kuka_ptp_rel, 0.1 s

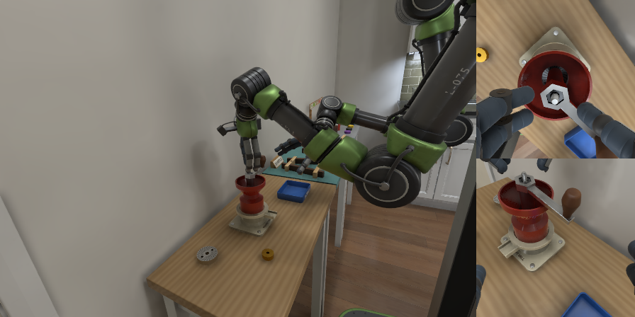R joints 2 -23 129 57 -91 37, 426 -76 178, 70 42 -57, 59 -80 13, 126, tips 0 -75 146, 12 74 147, -12 74 147. L joints -16 13 113 25 -93 148, 528 47 205, 0 0 -100, 55 -83 0, 39, tips 0 29 145, 12 -28 146, -12 -28 146. Torso joints 731. Camera 314 666 462, 35 -87 -34, -94 -34 -8

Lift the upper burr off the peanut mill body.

L: PTP_REL {A1 -0.03, A2 -0.66, A3 -0.65, A4 -0.03, A5 1.20, A6 -0.53}
L: GRIP(39.4)
